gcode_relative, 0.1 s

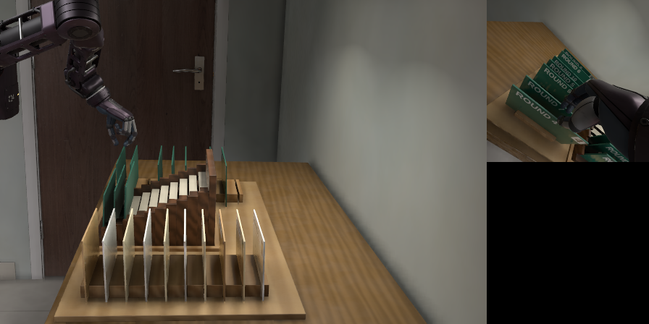R 398 -39 156, 0 -1 -100, 100 0 0, 12, tips 13 27 104, 20 52 105, 5 52 106, -8 34 55, -18 33 50. Base. Camera 567 -1555 521, 10 96 -26, 100 -9 4

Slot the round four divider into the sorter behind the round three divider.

G91 G1 X-0.4 Y0.1 Z-2.6 A0.0 B0.0 C0.0 S12.7
